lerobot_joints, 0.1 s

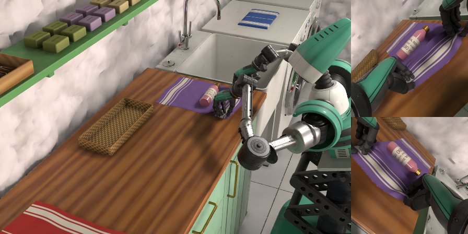R joints 106 45 -63 129 -114 93 -115, 496 -56 16, 3 5 -100, 97 24 4, 6, tips 16 32 125, 21 54 126, 4 52 126, -12 53 122, -28 59 110. L joints 109 64 -64 132 75 -83 53, 495 141 16, 2 -4 -100, -97 25 -3, 7, tips 14 -30 125, 21 -52 126, 4 -53 125, -13 -53 122, -28 -55 110. Torso joints 83. Base. Camera -59 1729 1070, 37 -75 -54, -89 -45 0
{"right_j1.pos": 106.3, "right_j2.pos": 44.7, "right_j3.pos": -63.3, "right_j4.pos": 128.8, "right_j5.pos": -114.2, "right_j6.pos": 92.8, "right_j7.pos": -115.5, "right_grip.pos": 7, "right_thumb_x.pos": 15.6, "right_thumb_y.pos": 31.8, "right_thumb_z.pos": 124.7, "right_index_x.pos": 20.8, "right_index_y.pos": 54.2, "right_index_z.pos": 125.8, "right_middle_x.pos": 4.2, "right_middle_y.pos": 51.9, "right_middle_z.pos": 125.7, "right_ring_x.pos": -12.4, "right_ring_y.pos": 52.5, "right_ring_z.pos": 122.0, "right_little_x.pos": -28.1, "right_little_y.pos": 59.2, "right_little_z.pos": 109.7, "left_j1.pos": 108.5, "left_j2.pos": 64.1, "left_j3.pos": -64.1, "left_j4.pos": 132.4, "left_j5.pos": 75.2, "left_j6.pos": -83.3, "left_j7.pos": 53.3, "left_grip.pos": 7, "left_thumb_x.pos": 14.4, "left_thumb_y.pos": -30.3, "left_thumb_z.pos": 124.8, "left_index_x.pos": 21.0, "left_index_y.pos": -51.9, "left_index_z.pos": 126.0, "left_middle_x.pos": 3.7, "left_middle_y.pos": -52.6, "left_middle_z.pos": 125.4, "left_ring_x.pos": -12.8, "left_ring_y.pos": -52.8, "left_ring_z.pos": 121.7, "left_little_x.pos": -27.5, "left_little_y.pos": -55.1, "left_little_z.pos": 109.6, "t1.pos": 83.0, "forward.pos": 0.0, "left.pos": 0.0, "turn_left.pos": 0.0}

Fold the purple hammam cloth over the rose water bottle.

{"right_j1.pos": 106.2, "right_j2.pos": 44.4, "right_j3.pos": -63.5, "right_j4.pos": 128.4, "right_j5.pos": -114.6, "right_j6.pos": 92.6, "right_j7.pos": -115.6, "right_grip.pos": 0, "right_thumb_x.pos": 14.7, "right_thumb_y.pos": 37.8, "right_thumb_z.pos": 124.7, "right_index_x.pos": 20.8, "right_index_y.pos": 48.2, "right_index_z.pos": 124.8, "right_middle_x.pos": 4.2, "right_middle_y.pos": 46.9, "right_middle_z.pos": 125.7, "right_ring_x.pos": -12.4, "right_ring_y.pos": 46.5, "right_ring_z.pos": 122.0, "right_little_x.pos": -27.1, "right_little_y.pos": 53.2, "right_little_z.pos": 109.7, "left_j1.pos": 108.3, "left_j2.pos": 63.8, "left_j3.pos": -64.3, "left_j4.pos": 131.8, "left_j5.pos": 74.8, "left_j6.pos": -83.0, "left_j7.pos": 53.1, "left_grip.pos": 0, "left_thumb_x.pos": 15.4, "left_thumb_y.pos": -37.3, "left_thumb_z.pos": 124.8, "left_index_x.pos": 21.0, "left_index_y.pos": -47.3, "left_index_z.pos": 124.9, "left_middle_x.pos": 3.7, "left_middle_y.pos": -47.6, "left_middle_z.pos": 125.4, "left_ring_x.pos": -12.8, "left_ring_y.pos": -47.8, "left_ring_z.pos": 121.7, "left_little_x.pos": -27.5, "left_little_y.pos": -49.1, "left_little_z.pos": 109.6, "t1.pos": 82.7, "forward.pos": 0.0, "left.pos": 0.0, "turn_left.pos": 0.0}
